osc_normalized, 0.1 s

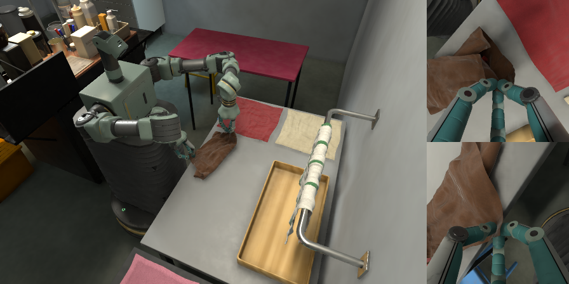R 365 -29 786, 57 0 -82, -82 0 -57, 0, tips 0 -10 145, 6 4 143, -6 5 144. L 497 113 880, 0 0 -100, 19 98 0, 0, tips 0 7 149, 8 -4 149, -8 -4 150. Base. Camera 839 -731 1769, -31 61 -73, 91 41 -4

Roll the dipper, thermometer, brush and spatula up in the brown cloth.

[-0.001, 0.000, 0.007, 0.000, 0.000, 0.000, 1.00, 0.000, 0.000, 0.000, 0.000, 0.000, 0.000, 0.000, 0.000, 0.000, 0.000, 0.000, 0.000, 0.000, 0.000, 0.000, 0.86, 0.000, 0.000, 0.000, 0.000, 0.000, 0.000, 0.000, 0.000, 0.000, 0.000, 0.000, 0.000]
